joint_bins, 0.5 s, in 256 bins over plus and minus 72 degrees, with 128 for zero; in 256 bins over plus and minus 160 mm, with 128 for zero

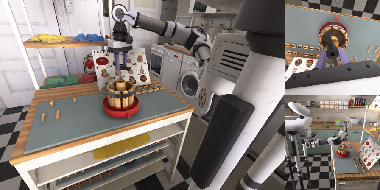R joints 32 107 -73 101 -70 102 -130, 674 176 266, 0 0 -100, -41 91 0, 36. Torso joints 666. Base. Camera 31 349 477, 79 -37 -49, -39 -92 5

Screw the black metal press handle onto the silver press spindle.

127 127 125 129 126 125 124 0 128 128 128 128
